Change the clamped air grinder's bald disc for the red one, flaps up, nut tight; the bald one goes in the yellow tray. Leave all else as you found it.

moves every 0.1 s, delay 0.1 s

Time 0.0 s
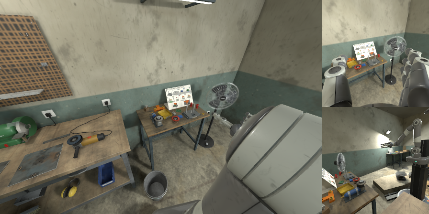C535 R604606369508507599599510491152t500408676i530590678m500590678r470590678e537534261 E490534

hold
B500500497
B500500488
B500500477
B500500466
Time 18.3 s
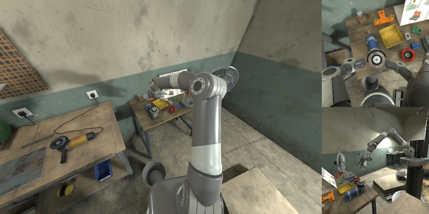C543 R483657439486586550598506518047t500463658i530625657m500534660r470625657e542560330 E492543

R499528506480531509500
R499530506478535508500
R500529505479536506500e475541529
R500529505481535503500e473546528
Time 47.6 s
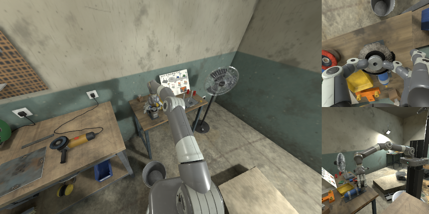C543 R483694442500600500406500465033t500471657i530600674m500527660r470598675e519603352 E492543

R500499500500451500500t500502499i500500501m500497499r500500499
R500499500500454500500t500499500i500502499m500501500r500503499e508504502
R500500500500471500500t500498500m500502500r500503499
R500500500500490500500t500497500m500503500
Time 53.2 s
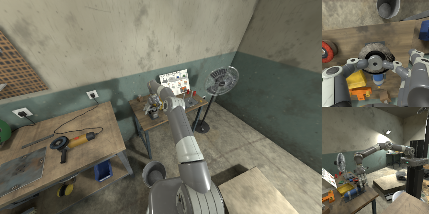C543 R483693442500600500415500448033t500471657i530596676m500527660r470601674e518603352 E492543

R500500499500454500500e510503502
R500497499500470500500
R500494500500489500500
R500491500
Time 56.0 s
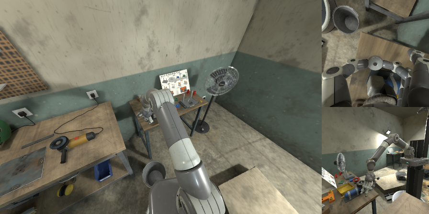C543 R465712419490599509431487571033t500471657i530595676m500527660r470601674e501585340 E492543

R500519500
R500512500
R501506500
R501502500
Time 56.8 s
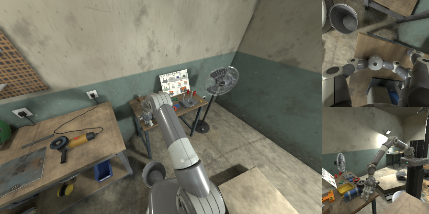C543 R464720420490599510431486571034t500470657i530595676m500527660r470604673e501589342 E492543

Rt500497500m500503500
R500500499t500496501i500501500m500504500r500497502
Rt500494500i500511495m500506499r500510494
Ri500521489r500509494
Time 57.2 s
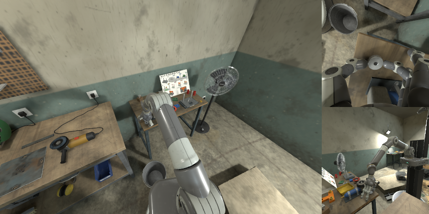C543 R464720420490599510430486570041t500467658i530596675m500531660r470601675e501589342 E492543

Rt500497500i500518490m500502500r500516488
Ri500515490r500510492
Ri500511491r500517487
Ri500509492r500515488
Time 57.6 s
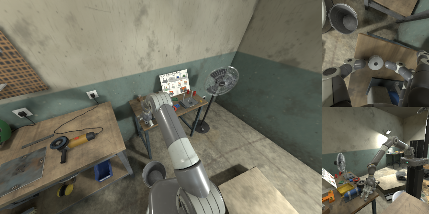C543 R464720420490599510430486570048t500463658i530616664m500535660r470611668e501589342 E492543

Ri500506495
Rr500505496
Ri500502499r500502498
R500498500
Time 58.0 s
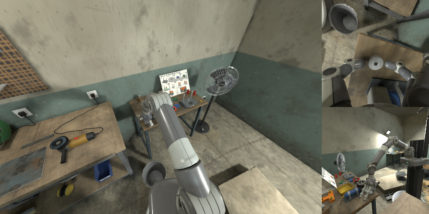C543 R464720419490599510431486571048t500463658i530624657m500534660r470624658e501589342 E492543

R500484500
R500467500
R501455500
R501450500500501500500t500499503m500504506
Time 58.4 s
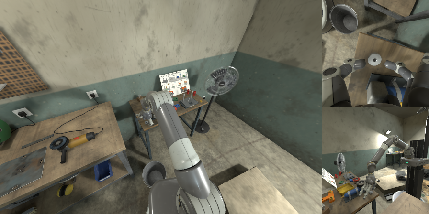C543 R464711420490599511431486570048t500463658i530625657m500534660r470624657e502581339 E492543

R505456504502511505500t500495511m500512518
R511467507505524510500t500480517m500515515
R517480510507532514500t500474515m500522511
R517489511508536518500t500476509m500519503
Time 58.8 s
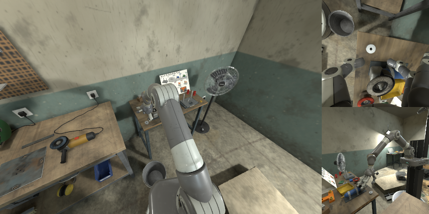C543 R467693422484597520452475584072t500453671i530625657m500548676r470624657e507568332 E492543

R518493512508537521500m500514501
R518494512507536522500
R516495510505529520500
R512497508504521517500t500500499
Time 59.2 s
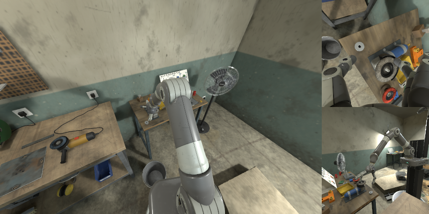C543 R475690428472586542512460591108t500433677i530625657m500564678r470624657e520563331 E492543

R510498507503518516500
R509498506502517515500
R509497506502515515500
R508497506502513516500
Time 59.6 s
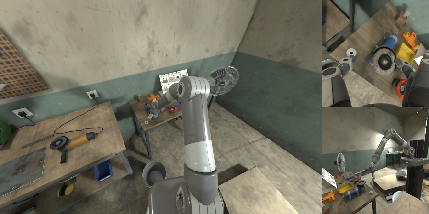C543 R479689431466577554546463581108t500433676i530625657m500564678r470624657e539565335 E491543

R509497507501513516500
R509497506501513516500e549523506
R509497507501516520500e554531505
R512497509501519526500e560542505
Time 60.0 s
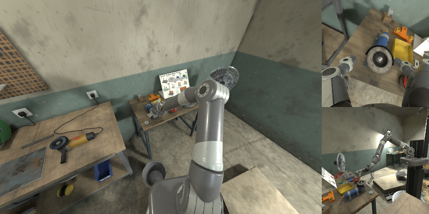C543 R483687434462568563570477568108t500433676i530625657m500564678r470624657e562575338 E491543

R513501509502516524500e552544504
R507507506502510516500e537542505
R501508502501505508500e521529504
R500505501e509514502
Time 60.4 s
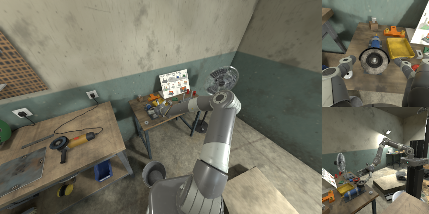C543 R487687437458556572586498552108t500433676i530625657m500564678r470624657e576587339 E491543

Re504505500
R500501499500500501500
hold
R500500500t500502500m500498500
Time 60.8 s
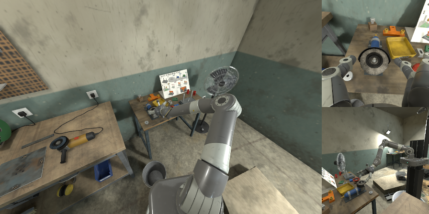C543 R487688437458555572586500550108t500433676i530625657m500564678r470624657e579591339 E492543

R500506500500499500500t500503500m500495500r500499501
R500514500500498500500t500501500m500499500r500500499
R501517500500498500500t500501500m500499500
R501515500m500501500r500501499
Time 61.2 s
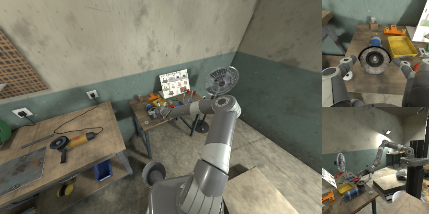C543 R487692437456555572586500552104t500435676i530625657m500562678r470623658e580596340 E492543

R500510499500499500500
hold
hold
Rt500502500m500498500
